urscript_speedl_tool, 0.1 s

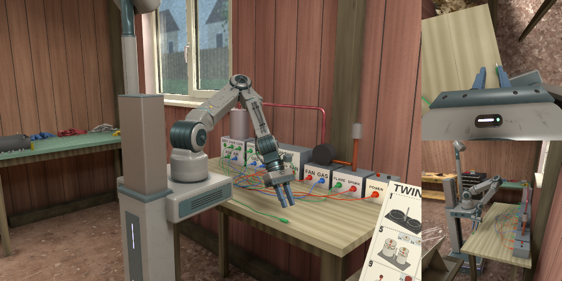R 270 453 1108, 27 86 -44, -85 0 -53, 26. Base. Camera 522, 0 19 98, 100 2 0

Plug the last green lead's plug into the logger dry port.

speedl(in_tool([-0.009, 0.022, 0.030, -0.06, 0.02, 0.13]), a=5)
rq_move(195)
set_base([0.000, 0.000, 0.00])
